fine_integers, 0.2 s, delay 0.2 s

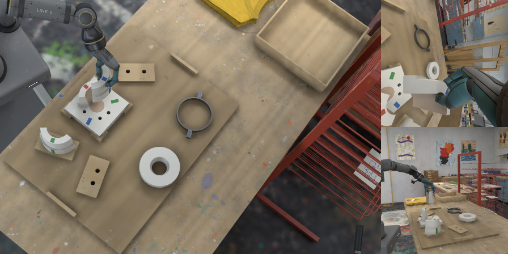R 396 275 247, 24 -45 -86, 89 46 0, 16, tips 11 26 104, 17 55 105, 3 54 105. Base. Camera 1016 -78 1847, -20 28 -94, 58 80 12
39552,27452,24707,13818,22700,-3781,1616,1147,2563,10375,1668,5455,10481,292,5423,10471,0,0,0

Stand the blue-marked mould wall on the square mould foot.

40486,24843,24731,18131,20003,-4971,91,1392,5159,9275,1662,3663,9783,374,4619,10125,-17,12,0
